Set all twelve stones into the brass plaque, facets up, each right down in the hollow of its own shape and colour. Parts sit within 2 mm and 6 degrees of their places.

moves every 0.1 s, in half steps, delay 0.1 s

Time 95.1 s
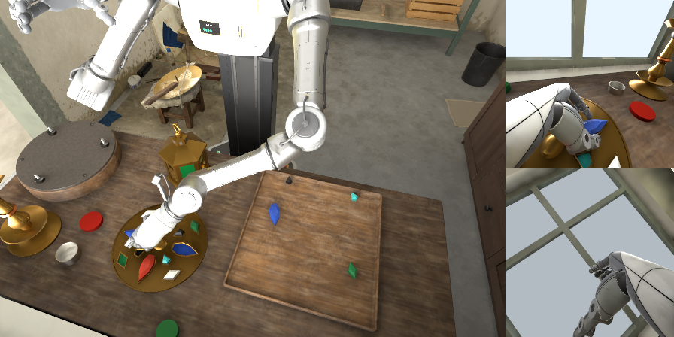C551 R424551374544513411416472454103t509490633i525612635m507613635r489613631e381627432 L413693349441576528542499591021t514476634i517425635m507452570r489454562e532633393

L502490501m500501508r500502507
L504482502t500498500i499502500m500500508r500502507
L515472505499498502500i500501500
L531466509501496503500t500494499i500506499m500500502r500500501
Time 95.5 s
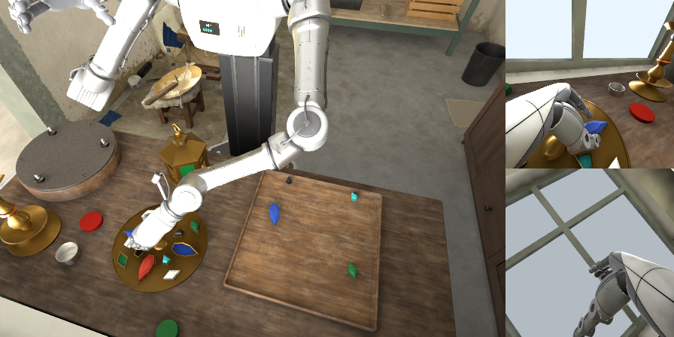C551 R424551374544513411416472454103t509490633i525612635m507613635r489613631e381627432 L414690349441576527541499591019t514474634i516425636m507453579r489457571e535632392

L558466514503494504500t500499500i500502500m499500501r500500501
L580468518504492506500i500501500
L598476523503490508500t500495499i500505499m500500499r500500499e605510522
L608482525503488508500t500499500i500501500m500500501r500499500e609512533
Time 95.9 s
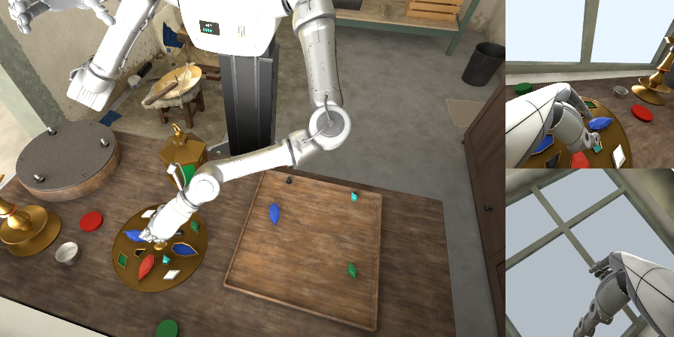C551 R425551374544513411416472454103t509490633i525612635m507613635r489613631e381628432 L429684352437573524535499594015t515472634i517427635m506453580r489457571e552634395

L613490525504488506500t500498500i500502500m500500501r500499500
L613496525504488506500t500494499i501506499m500500499r500500499
L610500526504486506500t500499500i500501500m500499500r500501500
L610500526504484506500t500501500i500498500
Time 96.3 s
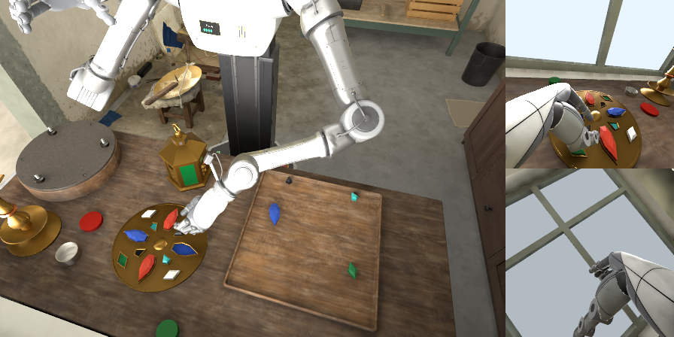C551 R425551374544513411416472454103t509490633i525612635m507613635r489613631e381628432 L452682356431570519526499597008t516467633i517432635m507453579r489456570e574637406

L610500526502482501500t499504501i499496501m500500501r500500501
L609500528498480495500e581498561
L609500528498476490500e577490561
L607500527499476488500
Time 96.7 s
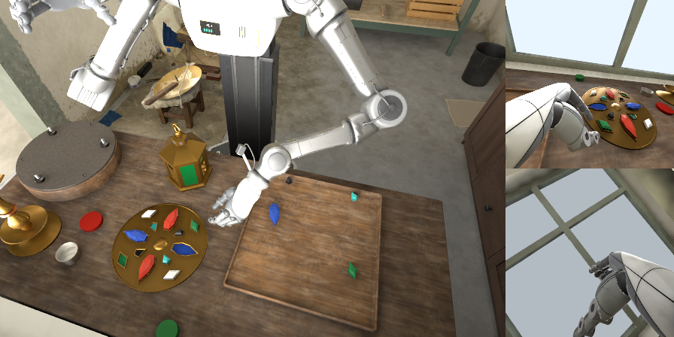C551 R425551374544513411416472454103t509490633i525612635m507613635r489613631e381628431 L475682361431572508511499599014t515471634i517428636m507453580r489457571e592638420

L606498529501474489500
L606498529500472491500
L607498527500468491500e558486567
L607500527501466489500e552482562
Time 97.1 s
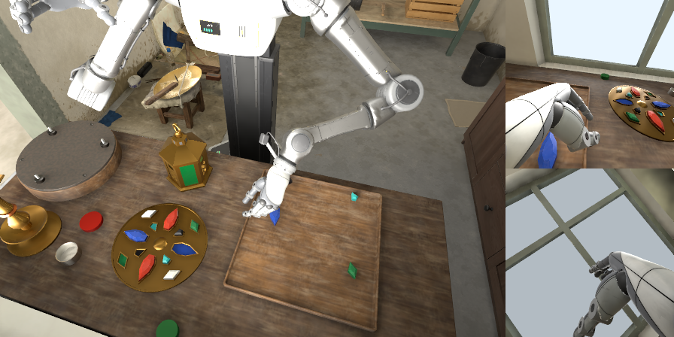C551 R425551374544513411416472454103t509490633i525612635m507613635r489613631e381628432 L498682366436577495491499600014t515471634i516428636m507453580r489456571e606635435

L606500529502464487500e547480562
L606500529502462487500e541480561
L605500528503460490500e537478556
L605500526504458488500
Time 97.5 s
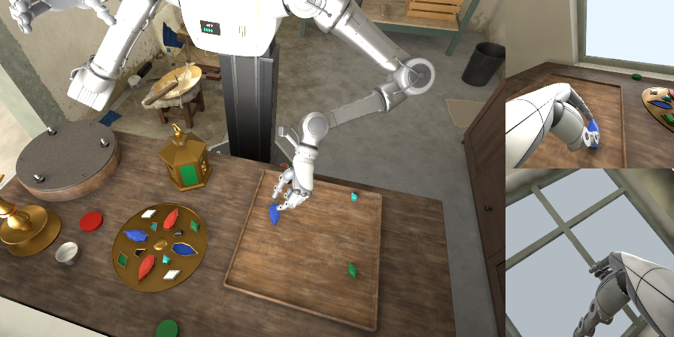C551 R425551374544513411416472454103t509490633i525612635m507613635r489613631e381628432 L520682371445581480465499594014t515471634i516428636m507453580r489456571e615630447

L605500526505456485500
L605500526509454482500e520480530
L604504525513452479500e515480514
L602508524516452477500
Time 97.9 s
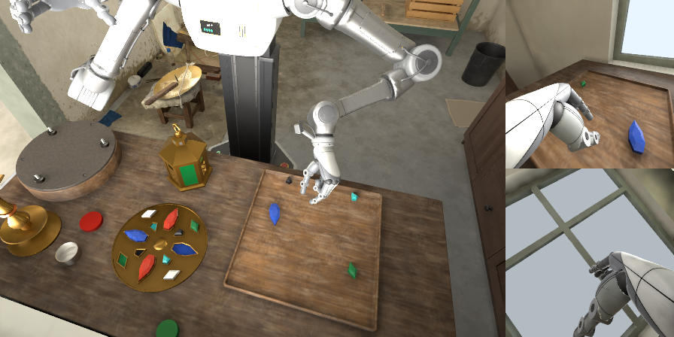C551 R425551374544513411416472454103t509490633i525612635m507613635r489613631e381628432 L543682375462588470437499578014t515471634i516428636m507453580r489456571e620625455

L602512524520450479500
L601516522522450479500e502496496
L596516519523452480500e498498490
L586518516522458482500e497498487
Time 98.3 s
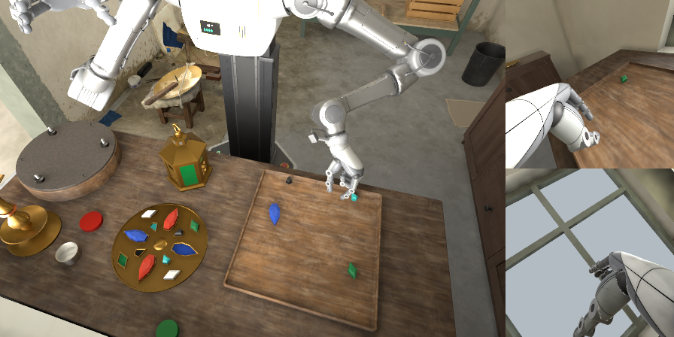C551 R425551374544513411416472454103t509490633i525612635m507613635r489613631e381628432 L564686379484595475415500553014t515471634i516428636m507453580r489456571e621623455

L561514513518468487500
L538510508514480489500
L518506505510490494500
hold
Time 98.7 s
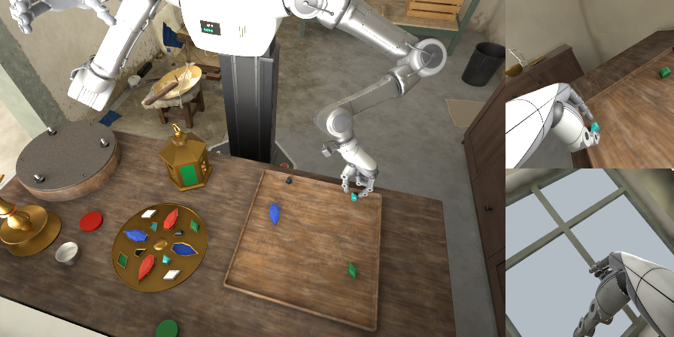C551 R425551374544513411416472454103t509490633i525612635m507613635r489613631e381628432 L574688381494598483408501539014t515471634i516428636m507453580r489456571e621623454

hold
L499498502
hold
L501504498
L501510494
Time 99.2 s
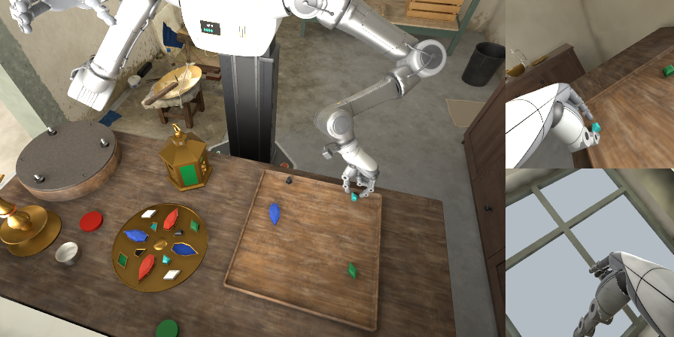C551 R425551374544513411416472454103t509490633i525612635m507613635r489613631e381628432 L574689381494599484408501538014t515471634i516428636m507453580r489456571e621624454

L501514494
L500514496t501497500i500502500
L500512500t501494500i500505500
L499506502i500505500
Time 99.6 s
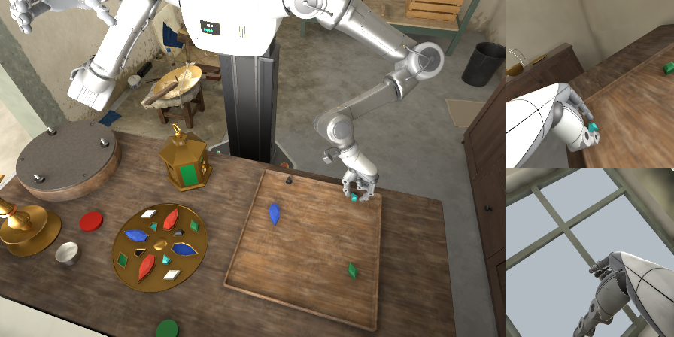C551 R425551374544513411416472454103t509490633i525612635m507613635r489613631e381628432 L574692380494599484408501538010t515468634i517430636m507453580r489456571e620625454

L499502502t501495500i500506500
Lt501496500i501505500
Lt500499500i500502500
Lt500494498i501507498m500500499r500500499
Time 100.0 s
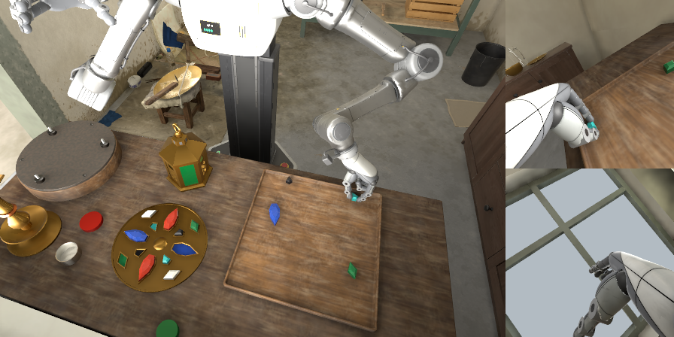C551 R425551374544513411416472454103t509490633i525612635m507613635r489613631e381628432 L574693380494599484408501538004t516464635i517435636m507453580r489456571e619626454

Lt501489497i502511496m500500496r500500497
Lt501489496
L499496502t501488496i502512496m500500497r500500497
L499488502t501488496m500500497r500500497
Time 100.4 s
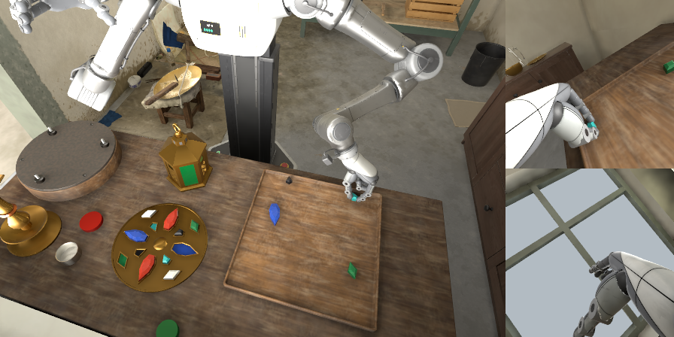C551 R425551374544513411416472454103t509490633i525612635m507613635r489613631e381628432 L574693380494599484408501538002t516463634i518437635m507453576r489456568e619626454

L496478503t501488497m500500497r500500497
L484470501497506501500t501488497m500500497r500500497
L468466497495518502500t501488497m500500497r500499497e504484488
L445466494491532504500t501487496i501513496m500500497r500499497e504482488
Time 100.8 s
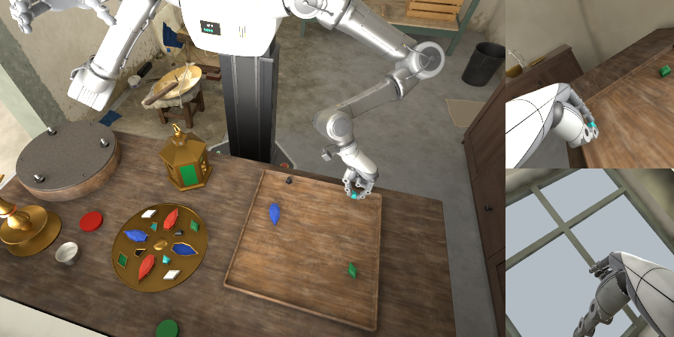C551 R425551374544513411416472454103t509490633i525612635m507613635r489613631e381628432 L571688379493598482410501543002t516463634i517436635m507453573r489456564e620624453

L423468493489544508500t501487496m500500497r500499497e503486490
L406474491487554512500t501486495i502514495m500500497e500492491
L397482486487560513500t502485495i503515494m500499497r500499498e499496488
L394488484488562514500t501486496i502514495e496498485
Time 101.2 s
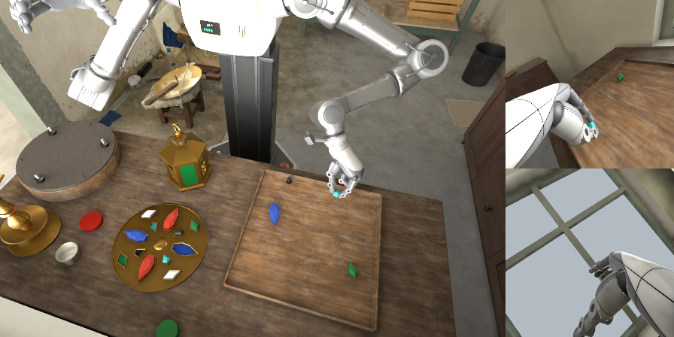C551 R425551374544513411416472454103t509490633i525612635m507613635r489613631e381628432 L553682377480596479431501572002t516462634i517437635m507452569r489455561e620622450

L393494486492562516500t501486495r500498499e493502483
L393496486494564517500t501485495i502514495e492502480
L392498484494564517500t502485495e488502471
L391498481495562513500t502485495e480500452
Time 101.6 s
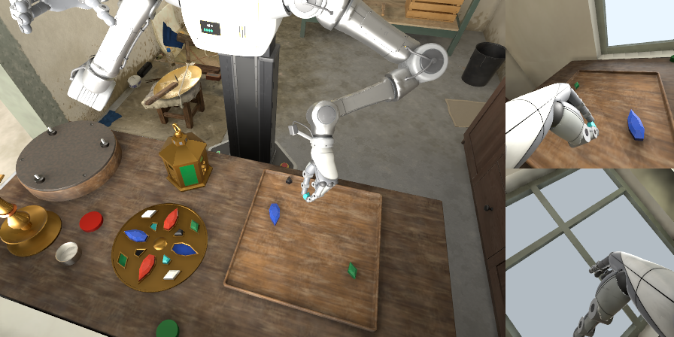C551 R425551374544513411416472454103t509490633i525612635m507613635r489613631e381628432 L530682373463592488469500595002t516462634i517437635m507452568r489453560e618622445

L389498480498562508500t502485495i503515494
L388498482501564503500t502485495
L386496481499564502500t501485495i502515495
L386496481499562502500t502485495
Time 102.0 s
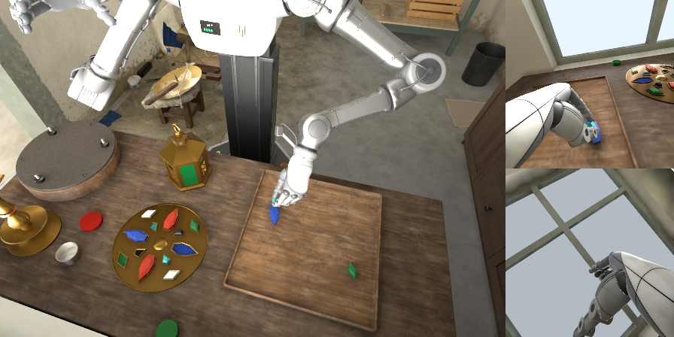C551 R425551374544513411416472454103t509490633i525612635m507613635r489613631e381628432 L507682370459591505512500599002t516462634i518437635m507452568r489453560e611622430

L386496481499562502500t502485495
L386496481502564501500t502485495e426464389
L385496480502564501500t502486495e414450383
L385496480500562500500e399434380
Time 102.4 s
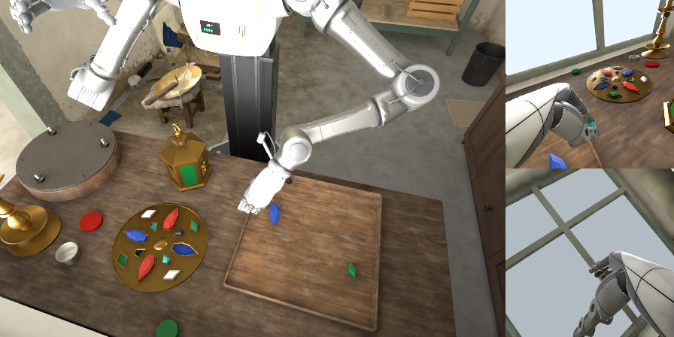C551 R425551374544513411416472454103t509490633i525612635m507613635r489613631e381628432 L484682366465591523554499584002t516462634i517437636m507452568r489453560e596616409

L384496482499562502500t501486496i502514495e380422382
L384496482496562498500t501486496e360410387
L382496481493562496500t502486495i503515494e337404398
L382498481487560494500t502486495e333428423
